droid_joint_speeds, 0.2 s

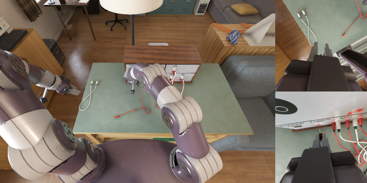R joints -28 53 25 60 -45 31 62, 611 -1 54, 42 -19 -89, -1 -98 21, 11. L joints 37 4 29 103 34 43 -103, 417 337 235, 29 -25 -92, -65 -76 0, 24. Torso joints 720. Base. Head 0 55. Camera 41 2 787, 56 0 -83, 0 -100 0

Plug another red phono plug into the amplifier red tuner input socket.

[0.02, 0.17, -0.13, -0.14, 0.11, 0.06, -0.15, 1.00, 0.00, 0.00, 0.00, 0.00, 0.00, 0.00, 0.00, 0.75, 0.000, 0.000, 0.000, 0.00, 0.00, 0.00]
